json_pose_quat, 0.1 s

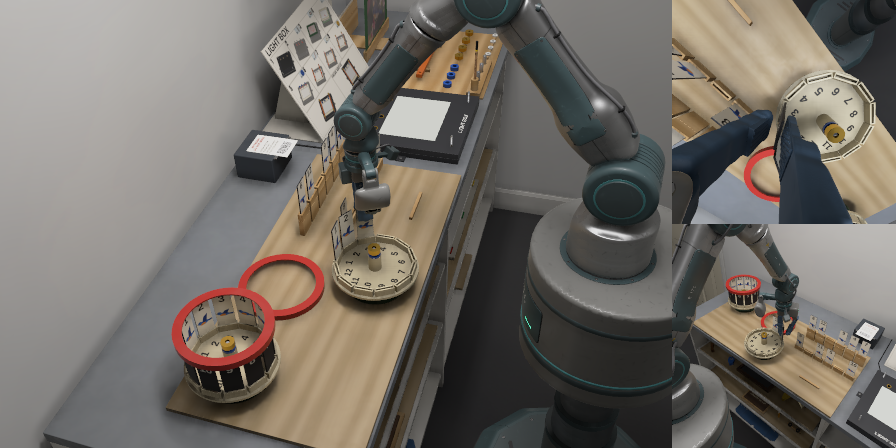R 489 -188 143, -1 0 -100, -21 98 0, 16. Base. Camera 455 1032 1175, 6 -75 -65, -100 -2 -7
{"arm": {"position": [0.489, -0.188, 0.143], "rotation": [0.005, 0.105, -0.994, -0.002], "gripper": 0.016}, "base": [0.000, 0.000, 0.000]}

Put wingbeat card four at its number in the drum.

{"arm": {"position": [0.488, -0.187, 0.156]}}
